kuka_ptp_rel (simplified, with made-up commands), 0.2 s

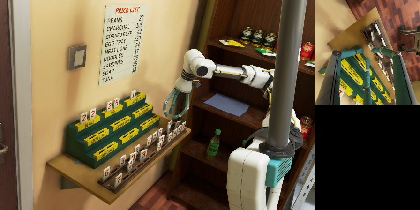R joints 129 65 -103 122 97 -85 -76, 601 -293 94, 18 5 -98, -65 75 -9, 28, tips 0 -20 199, 18 11 200, -18 11 199. Torso joints 179. Base. Camera -80 733 711, 54 -72 -43, -74 -65 17

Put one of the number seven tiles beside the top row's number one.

PTP_REL {A1 -0.95, A2 0.26, A3 -0.20, A4 0.47, A5 -0.97, A6 0.68, A7 0.25}
